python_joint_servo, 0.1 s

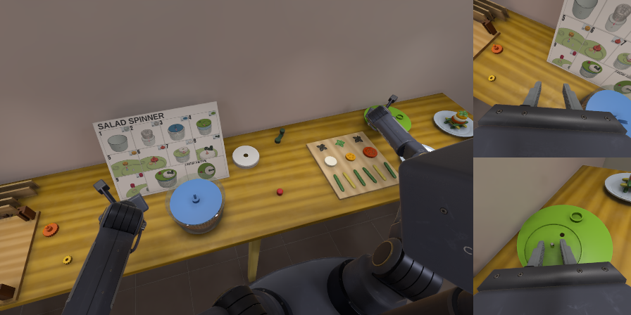R joints 46 75 59 36 57 -47 65, 690 -669 31, 46 -66 -60, -82 -57 0, 31. L joints 111 38 108 119 92 -49 51, 428 451 188, 63 24 -74, 38 -93 2, 43. Torso joints 523. Base. Camera -1 212 840, 62 -15 -77, -26 -97 -2
right.servo_j([0.805, 1.303, 1.032, 0.632, 0.995, -0.812, 1.132])
right.gripper.move(0.031)
left.servo_j([1.932, 0.663, 1.882, 2.079, 1.611, -0.862, 0.882])
left.gripper.move(0.043)
torso.move(0.523)
base.move(0.000, 0.000, 0.000)

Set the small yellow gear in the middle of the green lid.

right.servo_j([0.805, 1.308, 1.029, 0.629, 0.992, -0.807, 1.134])
left.servo_j([1.921, 0.646, 1.823, 2.000, 1.629, -0.893, 0.876])
